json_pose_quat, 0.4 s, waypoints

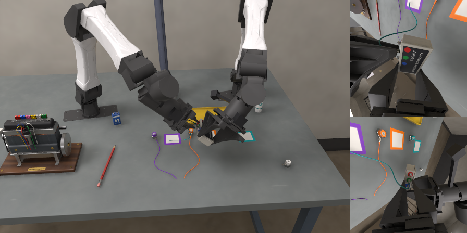R 353 24 116, 16 75 -64, -25 66 71, 17. L 399 48 95, 23 -66 -72, 16 75 -64, 43. Camera 1023 -174 656, -79 16 -59, 21 98 -1
{"right": {"position": [0.353, 0.024, 0.116], "rotation": [0.126, -0.081, 0.903, 0.402], "gripper": 0.017}, "left": {"position": [0.399, 0.048, 0.095], "rotation": [0.135, 0.034, 0.927, -0.349], "gripper": 0.043}}

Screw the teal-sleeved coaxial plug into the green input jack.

{"right": {"position": [0.354, 0.025, 0.116], "rotation": [0.289, -0.461, 0.779, 0.311]}, "left": {"gripper": 0.033}}
